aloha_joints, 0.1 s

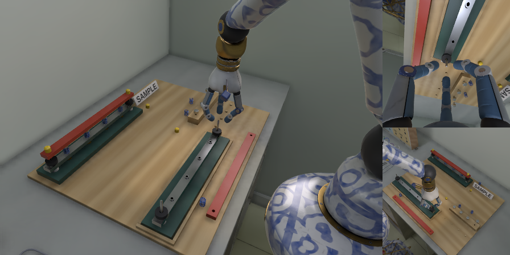R joints -16 24 -44 116 23 48 -32, 434 -144 119, 1 0 -100, 99 -17 0, 34, tips 0 -25 146, 22 12 146, -22 13 146. Torso joints 544. Base. Camera 246 485 564, 32 -73 -61, -89 -44 6
[-0.271, 0.427, -0.770, 2.019, 0.402, 0.844, -0.560, 0.24, 0.000, -0.025, 0.146, 0.022, 0.012, 0.146, -0.022, 0.013, 0.146, 0.544, 0.000, 0.000, 0.000]

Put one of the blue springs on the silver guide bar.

[-0.241, 0.443, -0.754, 1.977, 0.401, 0.868, -0.606, 0.22, 0.000, -0.023, 0.146, 0.020, 0.011, 0.146, -0.020, 0.012, 0.146, 0.544, 0.000, 0.000, 0.000]
